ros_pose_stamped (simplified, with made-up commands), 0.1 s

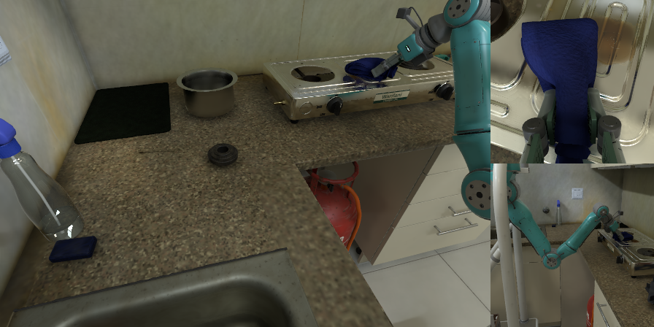R 941 3 976, 61 22 -76, 34 -94 0, 24. Camera 287 578 1265, 74 -17 -64, -24 -97 -1
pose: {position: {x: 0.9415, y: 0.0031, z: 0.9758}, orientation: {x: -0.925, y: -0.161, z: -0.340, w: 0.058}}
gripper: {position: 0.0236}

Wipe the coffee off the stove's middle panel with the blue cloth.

pose: {position: {x: 0.9438, y: 0.0029, z: 0.9745}, orientation: {x: -0.926, y: -0.158, z: -0.339, w: 0.056}}
gripper: {position: 0.0155}
